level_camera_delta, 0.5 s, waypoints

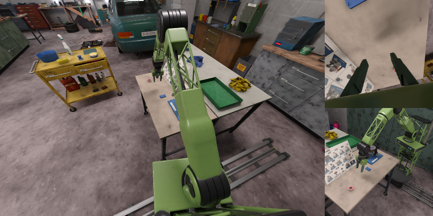R -52 693 972, -4 99 15, -97 0 -24, 60. Base. Camera 793, 0 76 65, 100 0 0

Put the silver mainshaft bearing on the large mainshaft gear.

R395563636483492495500
